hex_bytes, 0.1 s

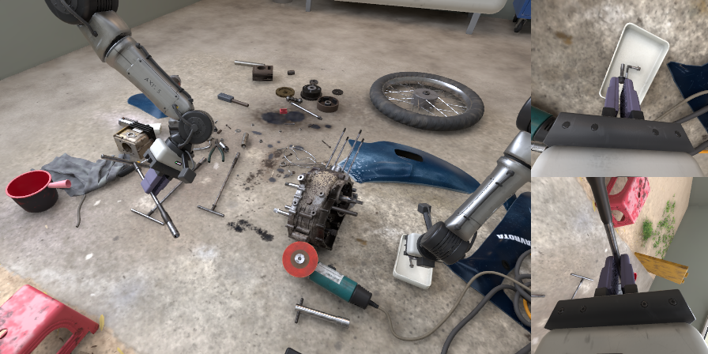R -259 496 506, -63 64 -43, -54 -76 -35, 8. L 420 741 499, 7 88 46, 97 4 -23, 7. Base. Camera 839, 0 68 74, 100 0 0

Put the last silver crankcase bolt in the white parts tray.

800800800800800800FFF7BF86A84C7667D78DFFF5800800800
